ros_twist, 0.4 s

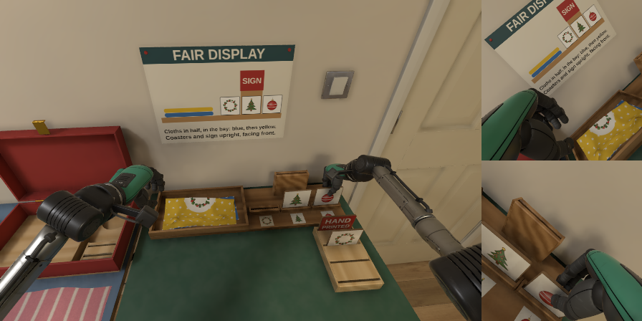R 645 -370 95, 3 1 -100, 99 13 4, 3, tips 15 35 125, 21 54 126, 4 52 124, -13 49 122, -28 50 109. L 512 154 258, 41 -11 -91, -87 24 -42, 22, tips 15 -29 124, 21 -66 126, 4 -65 126, -13 -66 122, -27 -68 109. Base. Head -6 35. Camera 99 -9 659, 80 -8 -60, -10 -100 0

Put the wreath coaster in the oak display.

right_twist: {linear: {x: -0.032, y: 0.000, z: 0.111}, angular: {x: 0.00, y: 0.00, z: 0.00}}
right_gripper: {position: 0.027}
right_thumb: {thumb_x: 0.000, thumb_y: -0.027, thumb_z: 0.000}
right_index: {index_x: 0.000, index_y: 0.038, index_z: 0.000}
right_middle: {middle_x: 0.000, middle_y: 0.037, middle_z: 0.003}
right_ring: {ring_x: 0.000, ring_y: 0.044, ring_z: 0.000}
right_little: {little_x: -0.001, little_y: 0.046, little_z: 0.000}
left_twist: {linear: {x: 0.000, y: 0.000, z: 0.000}, angular: {x: 0.00, y: 0.00, z: 0.00}}
left_gripper: {position: 0.022}
left_thumb: {thumb_x: 0.000, thumb_y: 0.000, thumb_z: 0.000}
left_index: {index_x: 0.000, index_y: 0.000, index_z: 0.000}
left_middle: {middle_x: 0.000, middle_y: 0.000, middle_z: 0.000}
left_ring: {ring_x: 0.000, ring_y: 0.000, ring_z: 0.000}
left_little: {little_x: 0.000, little_y: 0.000, little_z: 0.000}
cmd_vel: {linear: {x: 0.000, y: 0.000}, angular: {z: 0.000}}
head: {pan: 0.00, tilt: 0.00}
